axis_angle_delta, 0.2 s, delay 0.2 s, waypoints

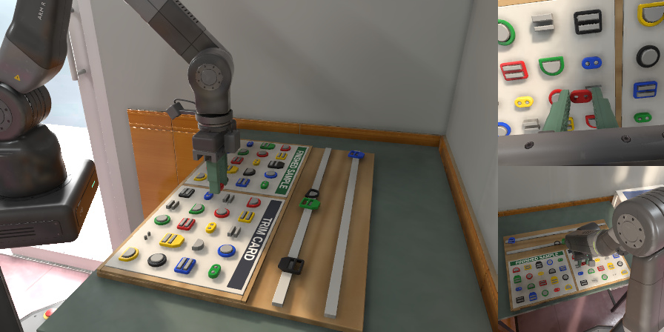R 469 -144 64, 0 0 -100, 46 89 1, 27. Camera 430 -854 439, 13 89 -43, 99 -15 -2

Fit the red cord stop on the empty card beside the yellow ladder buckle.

position: -9.4 -6.4 -0.1; rotation: -0.09 0.17 -0.98 2.8; gripper: 1.9
